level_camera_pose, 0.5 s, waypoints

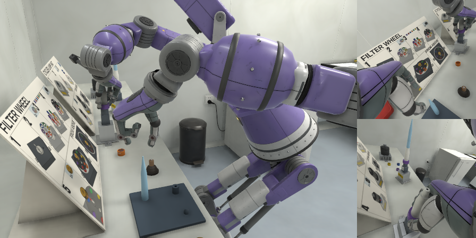R -270 280 891, -30 95 13, 40 0 92, 31, tips 16 24 124, 24 69 125, 7 70 125, -10 43 56. L -86 245 511, 3 98 19, 99 0 -17, 23, tips 15 -21 124, 15 -73 125, 6 -43 74, -10 -40 66. Base. Camera 423, 0 36 93, 100 0 0
R433570473470595513540500592031t500500500i500500500m500500500r500500500 L478561378503598519599500483023t500500500i500500500m500500500r500500500 B500500500

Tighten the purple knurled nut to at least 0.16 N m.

R432570473469595490470500595037t500497500i500503500m500503500r500499501 Li500501500m500499500
